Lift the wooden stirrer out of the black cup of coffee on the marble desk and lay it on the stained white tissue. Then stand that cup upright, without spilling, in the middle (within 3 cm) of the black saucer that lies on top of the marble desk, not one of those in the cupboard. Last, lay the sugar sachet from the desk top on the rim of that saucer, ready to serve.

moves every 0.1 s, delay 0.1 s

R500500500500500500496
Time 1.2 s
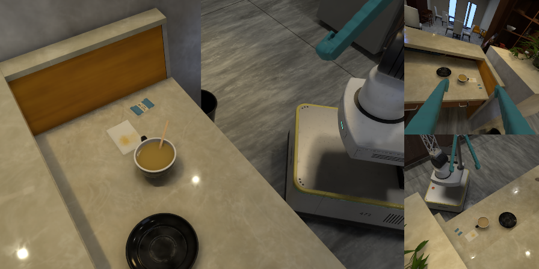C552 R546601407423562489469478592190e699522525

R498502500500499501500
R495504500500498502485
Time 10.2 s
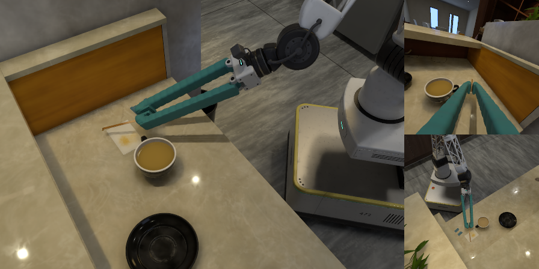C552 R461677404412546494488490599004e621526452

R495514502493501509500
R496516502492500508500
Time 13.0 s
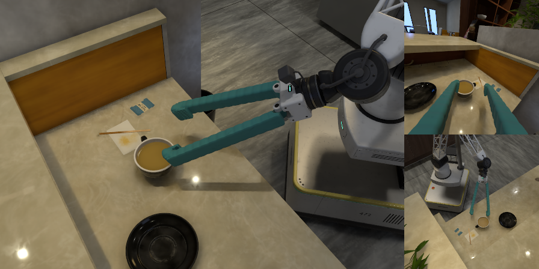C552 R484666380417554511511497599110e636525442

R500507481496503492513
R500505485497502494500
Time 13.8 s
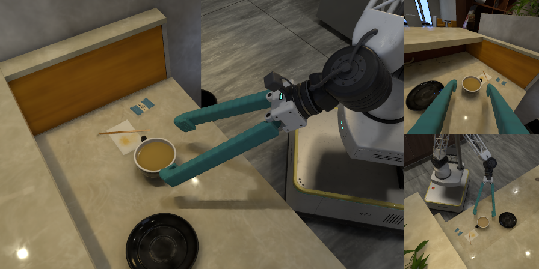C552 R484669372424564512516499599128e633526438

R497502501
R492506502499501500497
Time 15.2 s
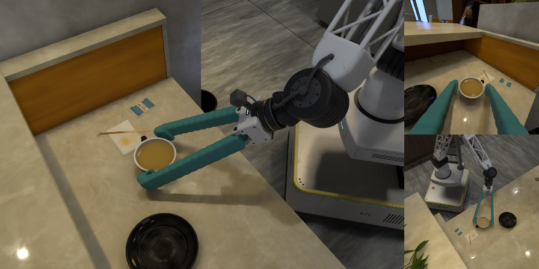C552 R471680374424564515519500598117e620532431

R500499500
hold
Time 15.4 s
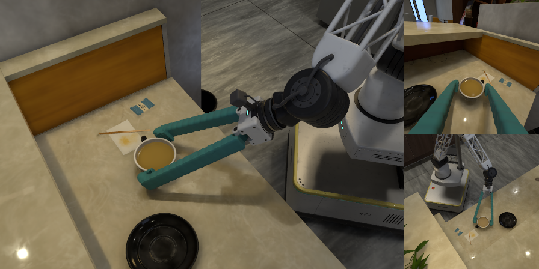C552 R471680374424564515519500598103e620532431

hold
hold
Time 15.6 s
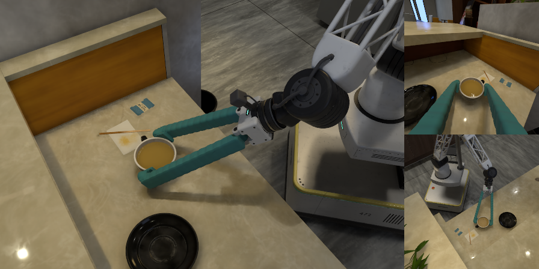C552 R471680374424564515519500598103e620532431

hold
hold
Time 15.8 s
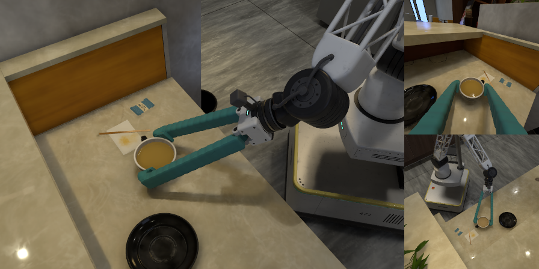C552 R471680374424564515519500598102e620532431

R500497500
R500493499
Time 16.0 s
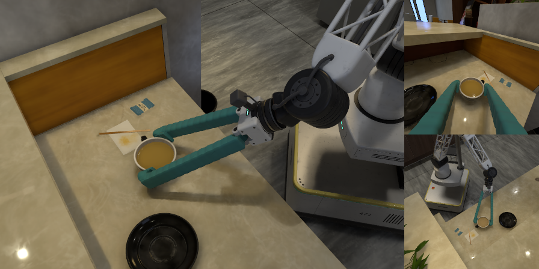C552 R471680374424564515519500598102e620532431

R501487497
R501482495
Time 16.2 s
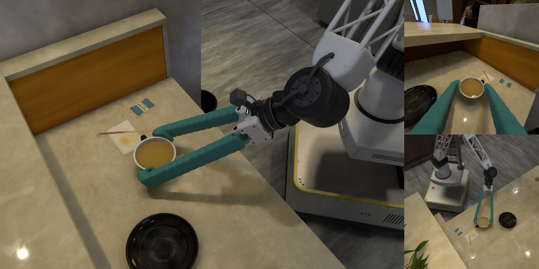C552 R471678374424564515519500598102e621532431

R501479495
R501480495
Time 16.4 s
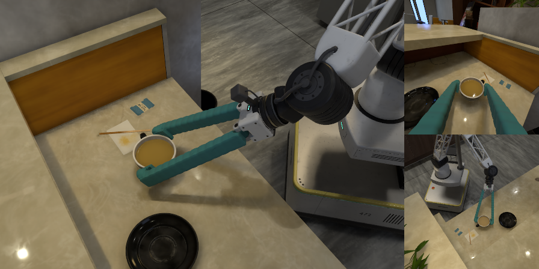C552 R471675373425564515519500598102e622531432

R501485496
R501491498
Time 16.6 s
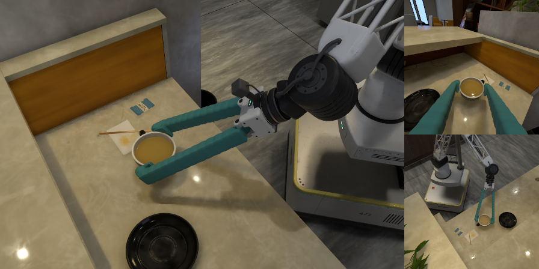C552 R471671372425564515519500598102e623531433

R501495499
hold
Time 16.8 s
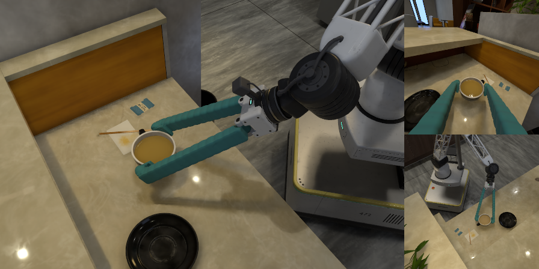C552 R471670371424564515519500598102e624530433

hold
hold
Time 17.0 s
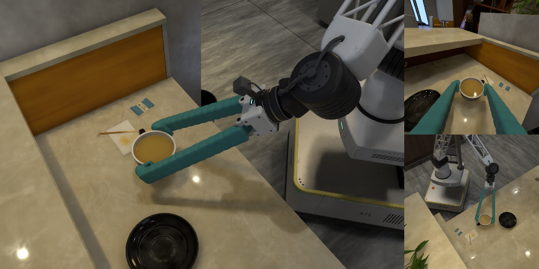C552 R471670371424564515519500598102e624530433

hold
hold
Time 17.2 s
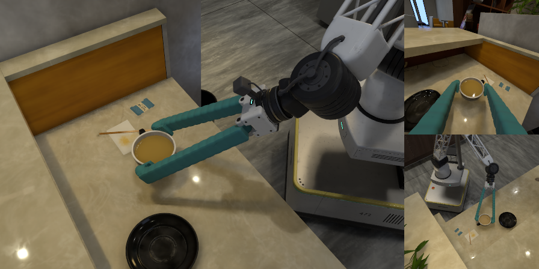C552 R471670371424564515519500598102e624530433

hold
hold
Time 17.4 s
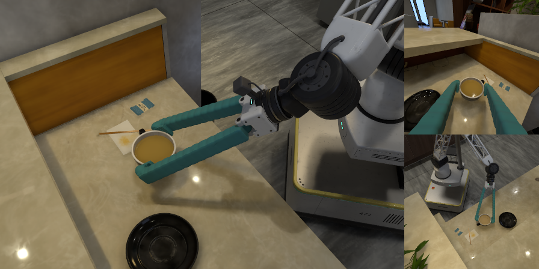C552 R471670371424564515519500598102e624530433

R500498497500499500500
R501498492500497500500
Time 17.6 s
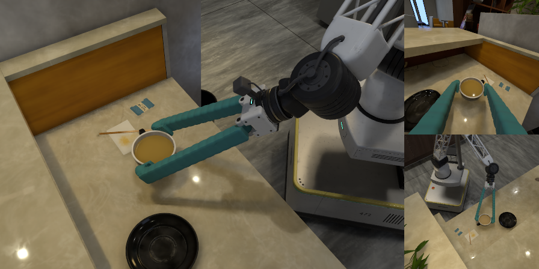C552 R471670371424564514519500598102e624530433

R502499484500493500500
R503499477500490500500
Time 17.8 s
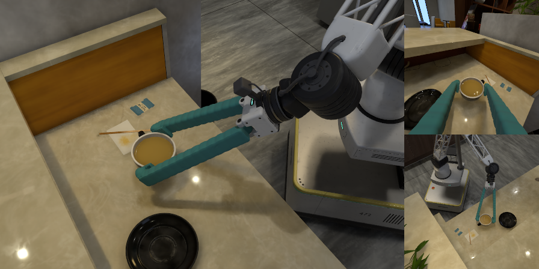C552 R471670368424564511514500599102e625530433

R505499468500487500500
R506499462499484500500
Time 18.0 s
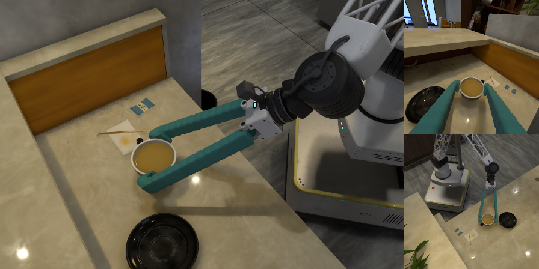C552 R472670361423563505506499600102e626530434

R506499457499482500500
R506498454499481499500
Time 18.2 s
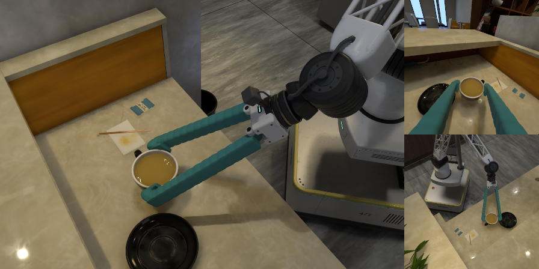C552 R474669352423563495493500600102e627529435

R506499453500480499500
R506499453499480500500
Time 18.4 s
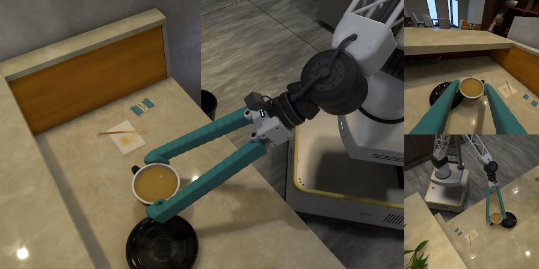C552 R475670345424564488484499599102e627529435

R506500455499481500500
R506501459499482500500
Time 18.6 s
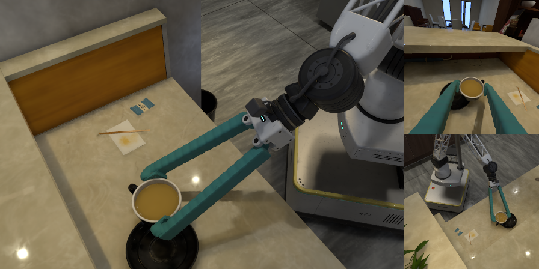C552 R477670333427563475467499594102e626529436

R505504466500485499500
R504508474499489499500
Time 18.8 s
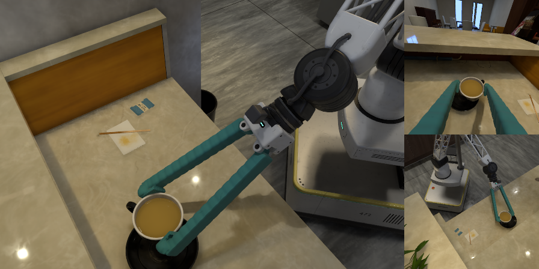C552 R478671325430564467457499590102e625529435

R502513482499494500500
R500516491
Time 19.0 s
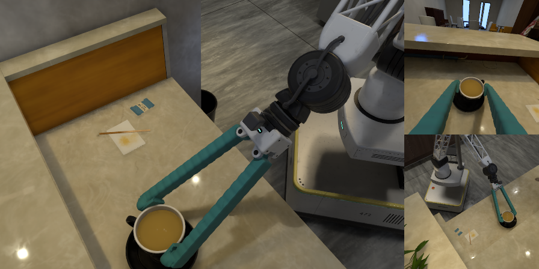C552 R478674321432564464453500588102e623530434

R500514496
R500512499500500500518
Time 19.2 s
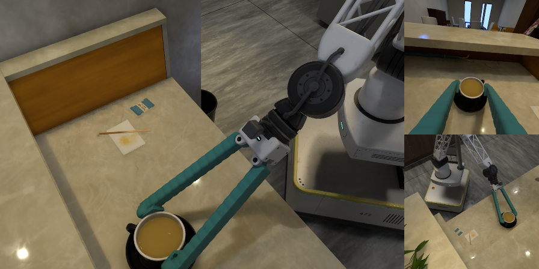C552 R478676320432564463452500588102e622531433

hold
R501501501
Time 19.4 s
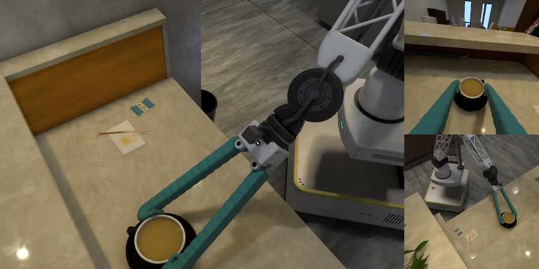C552 R478678320432563463452500588102e620532431

hold
hold
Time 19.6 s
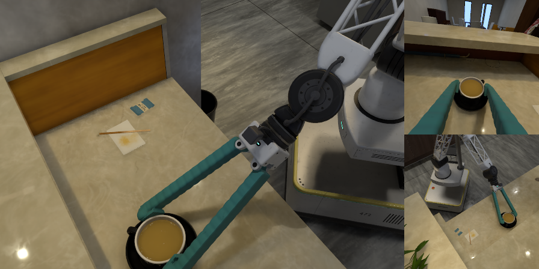C552 R478678320432563463452500588113e620532431

hold
hold
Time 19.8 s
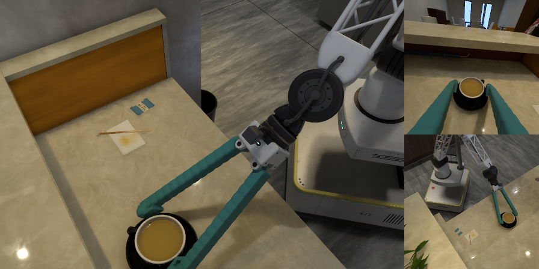C552 R478679320432564463452500588120e620532431

hold
hold
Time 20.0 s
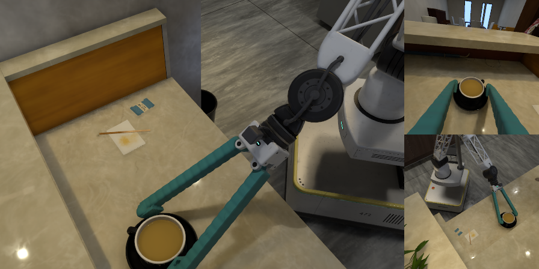C552 R478679320432564463452500588120e620532431

hold
R503496502499501500500
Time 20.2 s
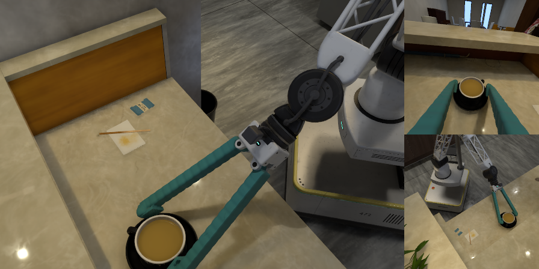C552 R478679320432564463452500588120e620532431

R507491504498503500500
R514482508496505499500
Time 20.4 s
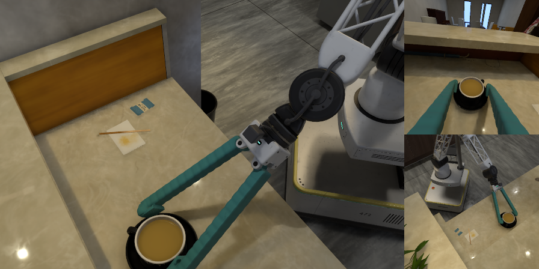C552 R479678320432563463453501588120e621532431

R519477511494507498500
R519474517493511498500
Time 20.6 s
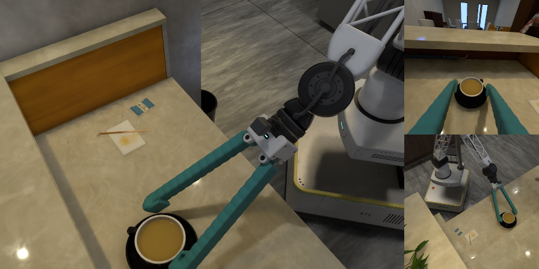C552 R482674322431563464457504590120e624530434

R515479523492514497497
R507487526492516496500
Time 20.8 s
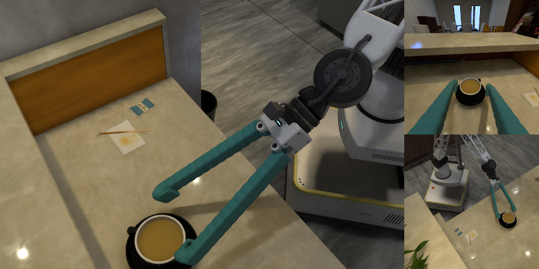C552 R486668326429562466465510593120e629527437

R501494527492517495500
R496501528493518495500
